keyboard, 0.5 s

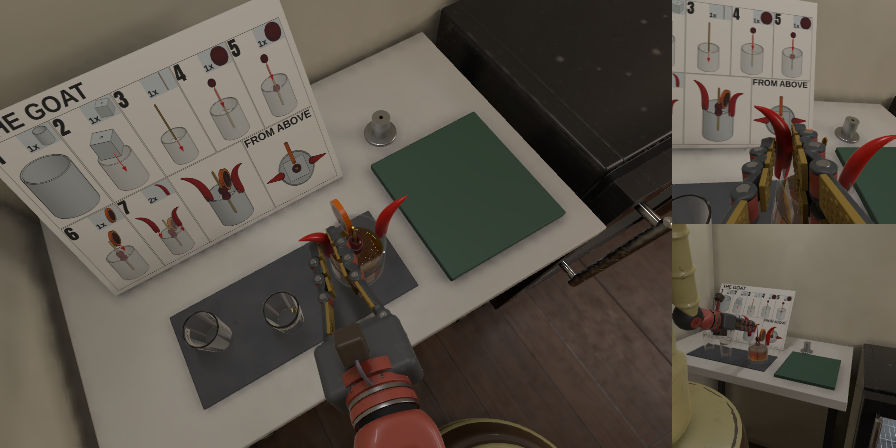R -41 475 176, -29 32 90, 92 -17 36, 16. Camera 610, -6 91 41, 100 7 0

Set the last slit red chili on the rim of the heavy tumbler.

> f12 w1 x6
